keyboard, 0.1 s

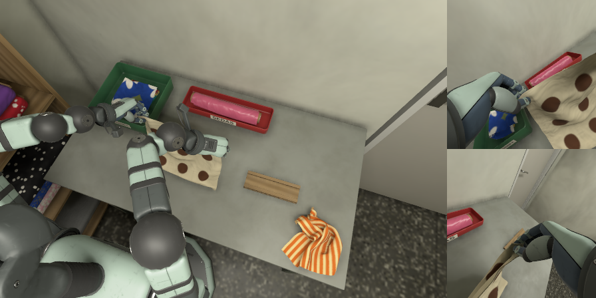R -20 715 335, 6 94 33, 98 0 -17, 0, tips 12 37 103, 17 46 105, 3 45 104, -11 42 102. L -256 712 427, 37 93 1, -34 15 -93, 0, tips 13 -35 103, 18 -47 105, 3 -48 104, -10 -43 102. Base. Camera 957, -1 91 41, 100 1 0

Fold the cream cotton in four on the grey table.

R> d4 f8 w10 L> d3 f8 w9
